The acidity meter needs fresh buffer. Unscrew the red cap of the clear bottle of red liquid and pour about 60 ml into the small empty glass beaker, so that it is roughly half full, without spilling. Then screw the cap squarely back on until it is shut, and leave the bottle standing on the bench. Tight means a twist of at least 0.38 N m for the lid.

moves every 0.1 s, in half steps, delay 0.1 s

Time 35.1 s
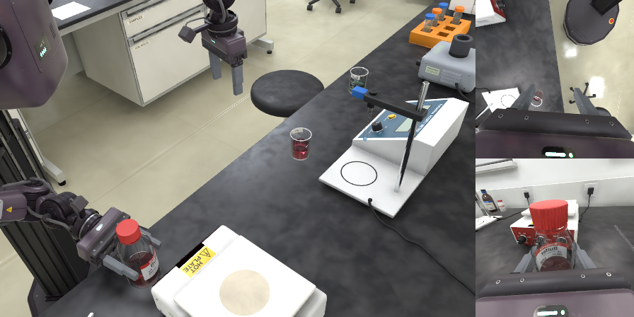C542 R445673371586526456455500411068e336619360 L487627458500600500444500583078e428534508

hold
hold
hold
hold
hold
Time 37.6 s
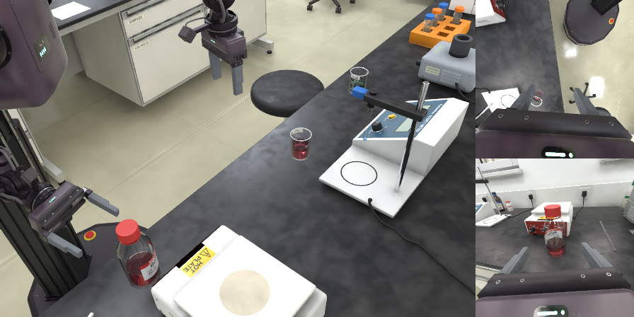C542 R419665384586526456455500411104e323609364 L487627458500600500444500583078e428535508

hold
hold
hold
hold
hold
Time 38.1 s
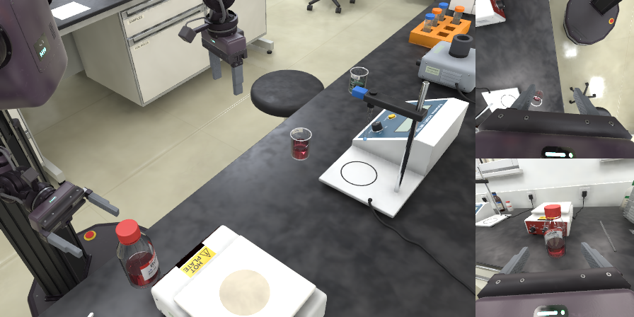C542 R419665384586526456455500411104e323609364 L487627458500600500444500583078e428535508

hold
hold
hold
hold
hold
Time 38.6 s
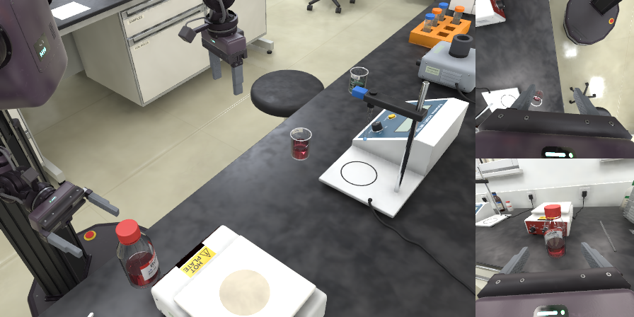C542 R419665384586526456455500411104e323609364 L487627458500600500444500583078e428535508

done
